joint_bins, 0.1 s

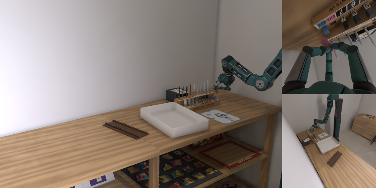R joints -31 24 94 -25 -112 -24, 563 214 122, 66 21 -72, 39 73 57, 10, tips 0 -4 145, 15 9 151, -16 9 151. Torso joints 702. Base. Camera -1416 1218 747, 93 -22 -30, -23 -97 0

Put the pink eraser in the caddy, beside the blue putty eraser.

130 129 126 149 129 155 0 128 128 128 128 128 128 128 128 128 128 128 128 128
